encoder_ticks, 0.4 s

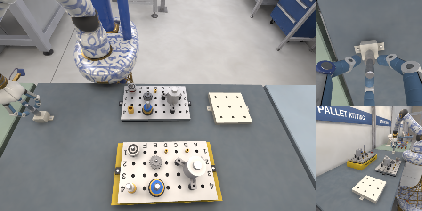R joints -8 36 -53 116 39 48 -119, 398 -224 962, -1 0 -100, 61 79 -1, 34, tips 0 -25 147, 22 12 147, -21 12 147. Torso joints 593. Base. Camera 743 270 1525, -53 6 -85, 4 100 5
1951,2463,1449,3363,2490,2597,697,34,0,-25,147,22,12,147,-21,12,147,593,0,0,2048

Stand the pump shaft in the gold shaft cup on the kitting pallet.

1976,2500,1483,3376,2543,2556,656,34,0,-25,147,22,12,147,-22,12,147,593,0,0,2048
